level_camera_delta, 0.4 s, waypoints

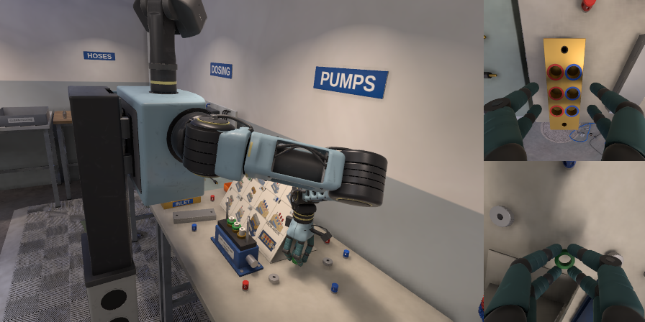R 201 566 763, 0 100 0, -65 0 -76, 6, tips 19 -11 130, 19 12 130, -19 12 130, -19 -12 130. L -234 535 1166, -1 100 0, 49 0 -87, 70, tips 19 43 131, 19 -43 131, -19 -42 131, -19 43 131. Base. Camera 1410, 2 32 95, 100 -5 0

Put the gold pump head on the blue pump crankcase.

R499433501500499500499t500500500i500498499m500499500r500501500 L500531501500500500499t500500500i500500501m500500500r500500500 B500500500
